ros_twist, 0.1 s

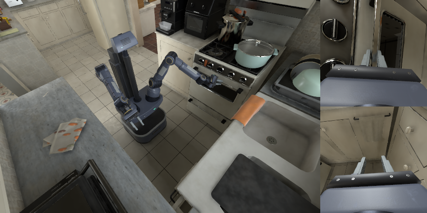R 415 -269 793, 87 0 -50, 0 -100 0, 46. L 564 562 755, 46 80 -38, 0 -43 -90, 19. Camera 938 -495 1665, -49 40 -77, 69 72 -6

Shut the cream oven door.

right_twist: {linear: {x: -0.004, y: -0.002, z: 0.002}, angular: {x: 0.00, y: 0.00, z: 0.00}}
right_gripper: {position: 0.046}
left_twist: {linear: {x: 0.005, y: 0.012, z: -0.003}, angular: {x: 0.00, y: 0.00, z: 0.00}}
left_gripper: {position: 0.042}
